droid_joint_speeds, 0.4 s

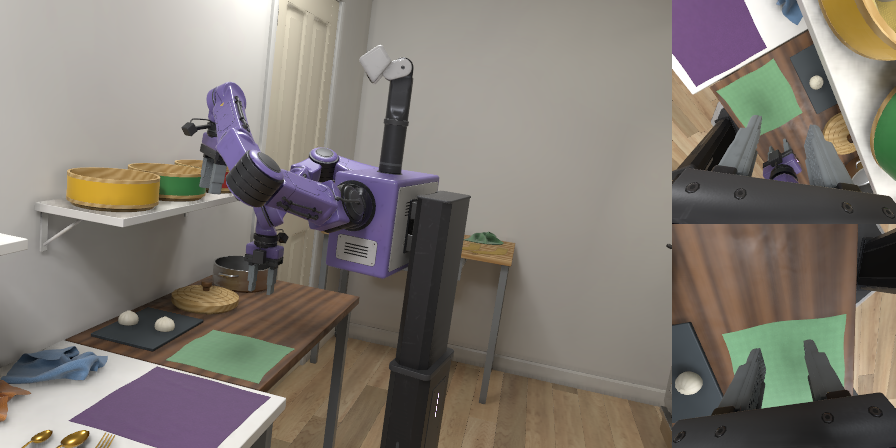R joints 103 -8 70 95 -56 -80 21, 330 135 949, 0 0 -100, -98 -19 0, 44. L joints 154 77 61 120 -13 -139 -22, 380 330 1238, 12 2 -99, 87 -48 9, 49. Torso joints 813. Base. Camera -567 1549 1457, 43 -88 -18, -88 -45 11

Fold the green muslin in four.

[-0.05, -0.02, -0.07, -0.02, -0.08, 0.07, -0.02, 0.56, -0.29, 0.35, -0.28, 0.37, -0.73, 0.45, 0.25, 0.48, 0.000, 0.000, 0.000, 0.000]
